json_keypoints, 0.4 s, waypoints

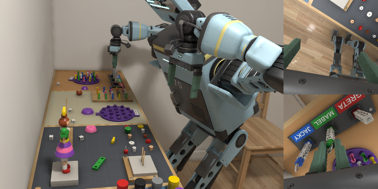R 135 -646 109, 0 0 -100, 62 79 0, 15. L 321 244 280, 0 0 -100, 0 -100 0, 110. Base. Camera 893 926 576, -49 -80 -35, -86 50 8
{"right": {"points": [135.2, -646.6, 228.9, 124.0, -660.1, 108.8, 145.9, -632.3, 108.9]}, "left": {"points": [320.9, 244.4, 400.2, 321.0, 179.2, 280.3, 320.8, 309.2, 280.1]}, "base": [0.0, 0.0, 0.000]}

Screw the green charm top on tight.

{"right": {"points": [135.1, -646.7, 228.9, 123.3, -656.0, 108.9, 146.5, -636.4, 108.9]}, "left": {"points": [321.0, 244.6, 400.2, 321.1, 179.4, 280.3, 320.9, 309.4, 280.1]}, "base": [0.0, -0.1, 0.000]}
